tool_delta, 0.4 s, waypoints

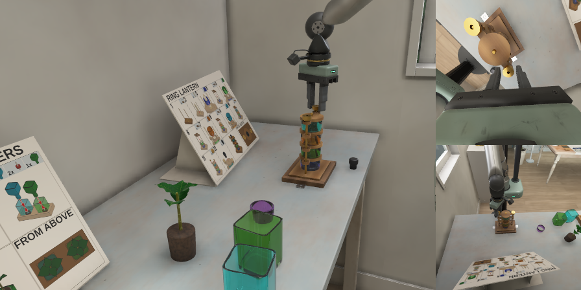R 275 291 1084, 0 100 0, -53 0 85, 33. Base. Camera 489, -2 34 94, 100 6 0

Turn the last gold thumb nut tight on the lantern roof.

R500500500500500401500 B500500500
